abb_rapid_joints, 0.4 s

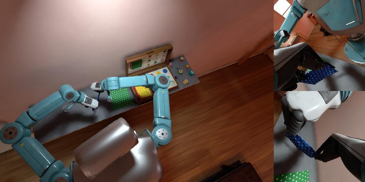R joints 95 33 -77 113 68 -71 26, 497 -37 172, 10 -7 -99, 60 80 0, 0, tips 11 37 125, 17 48 124, 6 45 63. L joints 107 31 -92 104 124 -65 -57, 405 27 174, 6 -3 -100, 53 85 0, 0, tips 13 -36 126, 17 -50 125, 7 -45 65. Torso joints 252. Base. Camera 77 -26 1136, 32 -23 -92, -40 -91 9
T_ROB_R: MoveAbsJ [95.3,32.6,-77.2,113.1,67.9,-70.6,26.1], vmax, fine, tool0;
T_ROB_R: g_MoveTo 0.0;
T_ROB_R: Set_thumb [11.5,36.7,124.9];
T_ROB_R: Set_index [17.4,47.9,124.4];
T_ROB_R: Set_middle [6.1,44.9,62.9];
T_ROB_L: MoveAbsJ [107.5,31.2,-91.8,104.5,124.0,-64.6,-56.6], vmax, fine, tool0;
T_ROB_L: g_MoveTo 0.0;
T_ROB_L: Set_thumb [12.9,-36.4,125.5];
T_ROB_L: Set_index [16.9,-49.6,125.0];
T_ROB_L: Set_middle [6.6,-44.9,64.8];
Set_torso [251.9];
Set_base [0.0,0.0,0.0];

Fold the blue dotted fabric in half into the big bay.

T_ROB_R: MoveAbsJ [95.5,31.3,-75.9,107.5,76.5,-66.8,5.7], vmax, fine, tool0;
T_ROB_R: Set_thumb [16.6,55.7,118.4];
T_ROB_R: Set_index [20.0,35.0,118.8];
T_ROB_R: Set_middle [6.1,44.1,63.5];
T_ROB_L: MoveAbsJ [112.8,31.7,-96.0,110.6,118.6,-53.6,-36.6], vmax, fine, tool0;
T_ROB_L: Set_thumb [15.1,-47.3,122.6];
T_ROB_L: Set_index [18.1,-41.1,121.6];
T_ROB_L: Set_middle [6.6,-44.9,64.3];
Set_base [0.0,-0.2,0.0];
